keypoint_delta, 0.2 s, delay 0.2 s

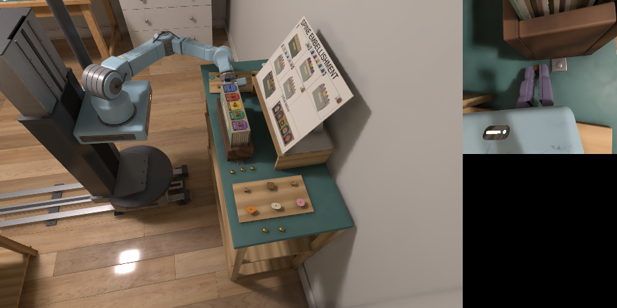R 37 845 860, 23 62 -75, -96 3 -28, 8. Base. Camera 1670, 3 83 55, 100 -4 0

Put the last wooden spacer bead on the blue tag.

R473480499520521533529529535 B500500500
